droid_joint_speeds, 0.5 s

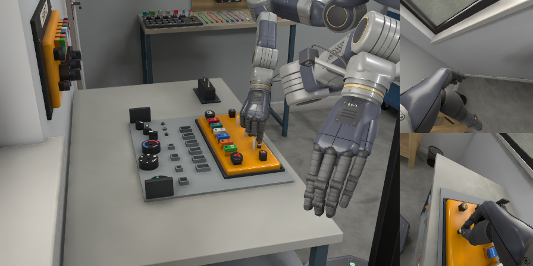R joints 52 85 -116 118 63 -33 16, 374 -77 59, 0 1 -100, 49 87 1, 0, tips 13 41 124, 17 49 125, 7 44 64, -10 41 57, -22 41 52. L joints -2 82 58 91 -58 -92 -35, 471 505 282, 0 0 -100, -73 -68 0, 96, tips 15 12 123, 21 -106 124, 4 -106 125, -13 -107 122, -28 -104 102. Torso joints 608. Base. Camera 785 1051 673, -18 -88 -45, -98 21 -1

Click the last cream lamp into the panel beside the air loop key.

[0.01, 0.14, 0.09, 0.09, 0.13, -0.03, 0.02, 0.93, -0.006, -0.070, 0.024, -0.013, 0.075, 0.026, 0.000, 0.000, 0.019, 0.001, -0.002, 0.013, -0.001, -0.001, 0.010, 0.00, 0.00, 0.00, 0.02, 0.00, -0.01, -0.02, 0.00, 0.000, 0.000, 0.000, 0.000, 0.000, 0.000, 0.000, 0.000, 0.000, 0.000, 0.000, 0.000, 0.000, 0.000, 0.000, 0.000, 0.000, 0.000, 0.000]
